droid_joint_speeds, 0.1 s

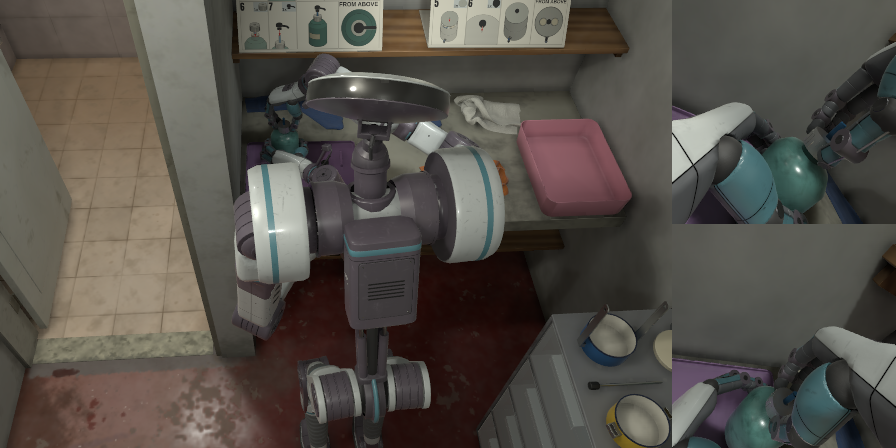R joints 73 20 -56 96 53 -73 2, 717 110 150, -1 0 -100, 55 84 -1, 31, tips 21 33 153, 34 84 154, 9 84 154. L joints 26 7 -33 104 -62 -75 150, 712 110 69, 95 -5 -31, -5 -100 0, 82, tips 22 -8 153, 30 -110 154, 6 -111 154. Torso joints 491. Base. Camera -676 232 1480, 59 -13 -80, -16 -99 4

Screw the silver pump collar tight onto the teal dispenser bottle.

[-0.17, -0.22, 0.02, 0.23, -1.26, -0.69, 1.84, 0.86, 0.000, 0.000, 0.000, 0.000, 0.000, 0.000, 0.000, 0.000, 0.000, 0.00, 0.00, 0.00, 0.00, 0.00, 0.00, 0.00, 0.44, 0.000, 0.000, 0.000, 0.000, 0.000, 0.000, 0.000, 0.000, 0.000, 0.000, 0.000, 0.000, 0.00]
